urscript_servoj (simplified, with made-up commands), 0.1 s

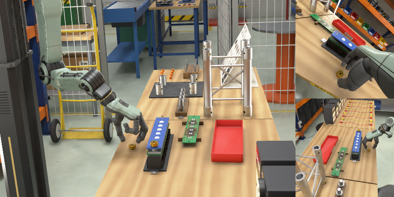R joints 50 -15 116 27 -75 -48, 380 -196 47, 0 0 -100, 100 -6 0, 42, tips 19 26 148, 31 86 150, 8 86 150, -13 48 80. Torso joints 741. Camera 616 -1909 736, -9 95 -30, 100 8 -6
servoj([0.8648, -0.2625, 2.0160, 0.4647, -1.3055, -0.8292])
rq_move(163)
set_thumb([0.019, 0.026, 0.148])
set_index([0.031, 0.086, 0.150])
set_middle([0.008, 0.086, 0.150])
set_ring([-0.013, 0.048, 0.080])
set_torso([0.741])

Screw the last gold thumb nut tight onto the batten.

servoj([0.8649, -0.2650, 1.9941, 0.4684, -1.2824, -0.8418])
set_thumb([0.018, 0.025, 0.148])
set_index([0.030, 0.087, 0.150])
set_ring([-0.013, 0.049, 0.079])
